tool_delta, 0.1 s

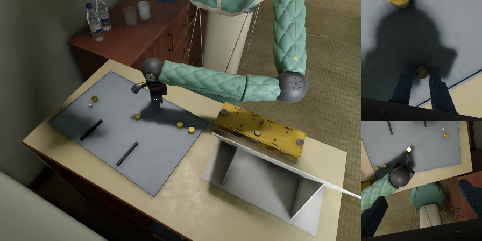R -222 296 665, 0 100 0, -85 0 53, 110. L -97 810 655, 1 100 0, -12 0 99, 25. Camera 1660, 1 82 58, 100 -1 0

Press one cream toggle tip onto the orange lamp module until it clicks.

R500500500 L500499506501501499500
